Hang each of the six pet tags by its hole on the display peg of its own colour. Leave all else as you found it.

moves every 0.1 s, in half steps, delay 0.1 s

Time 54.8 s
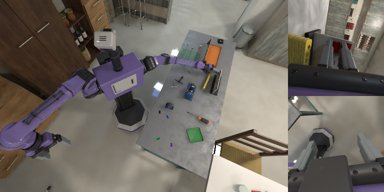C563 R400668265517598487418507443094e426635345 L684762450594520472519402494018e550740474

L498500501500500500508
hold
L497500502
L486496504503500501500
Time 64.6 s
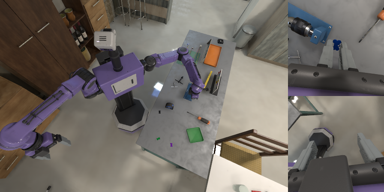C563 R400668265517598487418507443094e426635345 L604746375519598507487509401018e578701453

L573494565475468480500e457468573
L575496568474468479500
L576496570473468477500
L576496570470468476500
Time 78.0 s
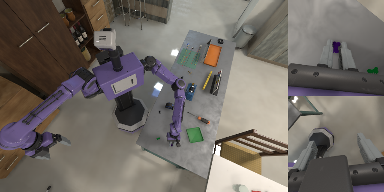C563 R400667265517598487418507443094e426635345 L555777283499590456400500502018e569723390

L501490502497502499500e503506508
L504474507500502496500
L517448520500502488500
L531426537501504483500
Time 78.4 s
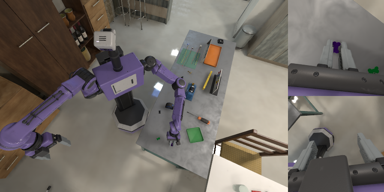C563 R400668265517598487418507443094e426635345 L555776283499588452400501502018e570725392

L551414560503504482500
L563410576503506482500
L576414589503506482500
L582422597505506482500
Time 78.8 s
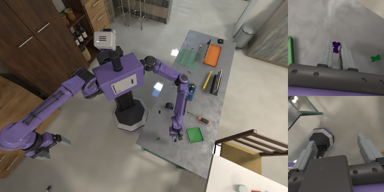C563 R400668265517598487418507443094e426635345 L562764291507588452401510504018e576717399

L586432604505506482500
L588440607504506481500e524468604
L590450611503506479500
L592458614503506479500
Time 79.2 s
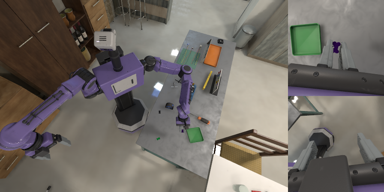C563 R400668265517598487418507443094e426635345 L575752307515587454402520508018e582710415

L595466615505506478500
L596474616504506476500
L594480616504506476500
L594484616503506475500
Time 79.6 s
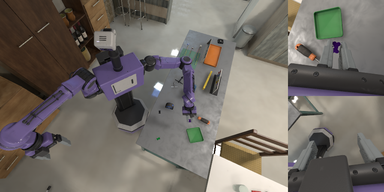C563 R400668265517598487418507443094e426635345 L590746325524586454406532512018e583705434

L590488614501506476500
L589492612501506476500
L585496610501506476500
L583500606503504475500
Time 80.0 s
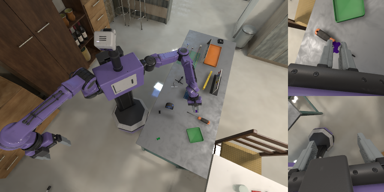C563 R400668265517598487418507443094e426635345 L605743344534582453412545515018e578701453

L579502604503504475500
L578504602503502475500e451474575
L575506602502502473500
L573506598502502473500
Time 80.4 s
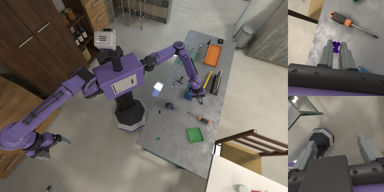C563 R400668265517598487418507443094e426635345 L620744363545576453421558518018e569697470

L570508598500502474500
L568512594500502474500
L565514594500502474500
L564516592500502474500
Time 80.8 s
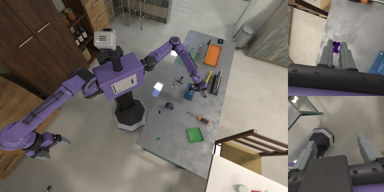C563 R400668265517598487418507443094e426635345 L631745378556568453431569519018e561694478

L562518589500502474500
L558520586500502474500e469498525
L556524583500500474500e472502523
L553526578498500475500
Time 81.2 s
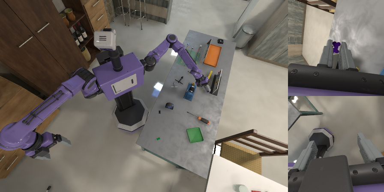C563 R400668265517598487418507443094e426635345 L640748391563561452440578520018e556694482

L551528572498500475500
L549530568499500477500
L546530563498500478500
L542530558499500479500
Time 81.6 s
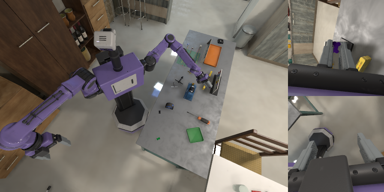C563 R400668265517598487418507443094e426635345 L649752403571551452452586519018e553697485

L539530553499500479500
L539530546499500479500
L541530533500500481500
L543530522499500484500
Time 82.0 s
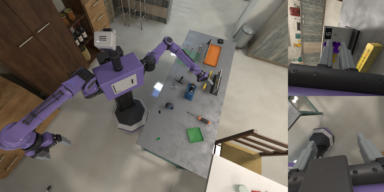C563 R400668265517598487418507443094e426635345 L656757412577542451462591519018e550706487

L538526507500498488500
L531518497500500493500
L519508493
L509502496501500497500
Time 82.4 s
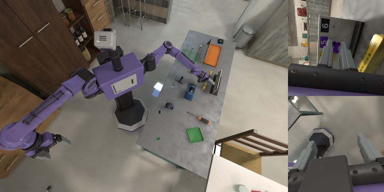C563 R400667265517598487418507443094e426635345 L662762415580536451469593518018e551715485

hold
hold
hold
hold
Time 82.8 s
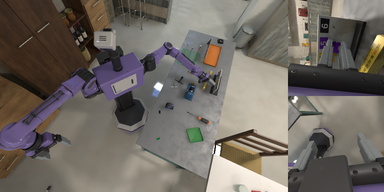C563 R400668265517598487418507443094e426635345 L663762414580535451470594519018e552717484

L502500496
L506498494
L507498493
L508500495
L508502497
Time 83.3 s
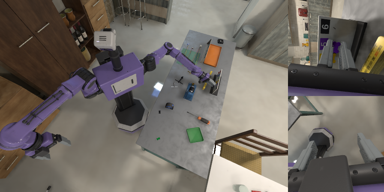C563 R400668265517598487418507443094e426635345 L664762413580535451470594519018e553716483

L508502497
L508500497
L507500496
L507500496
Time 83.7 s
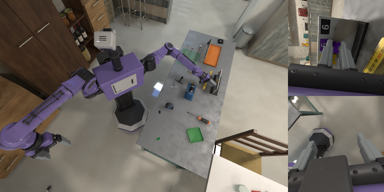C563 R400668265517598487418507443094e426635345 L665762413580535451470594519018e554717482

hold
hold
hold
hold
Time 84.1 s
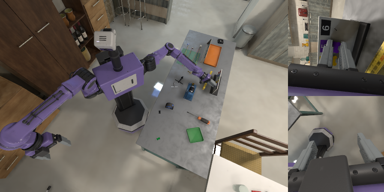C563 R400668265517598487418507443094e426635345 L666762412580535451470594519018e555717482

L500500500500500500508
hold
hold
hold
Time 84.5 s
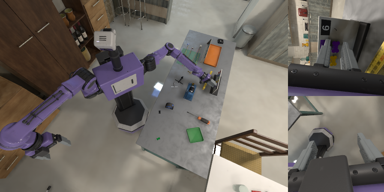C563 R400668265517598487418507443094e426635345 L666762412580535451470594519026e555717482

L493496504
L482490512501500502500
L460480516503498508500
L435470513504498517500
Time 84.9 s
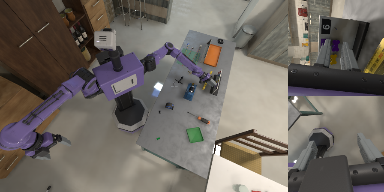C563 R400668265517598487418507443094e426635345 L665761414580536452470593519026e554716483

L412458497507496526500
L394450476512494533500
L382450450515494538500e486378504
L376456433516494540500
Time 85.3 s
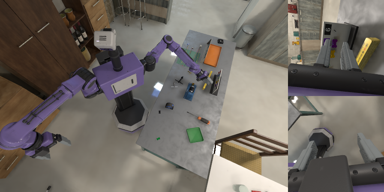C563 R400667265517598487418507443094e426635345 L649753412575551456454586522026e549696488

L369466422517492541500
L366474422517492541500
L365484420515492542500
L365490420514490541500e532478472
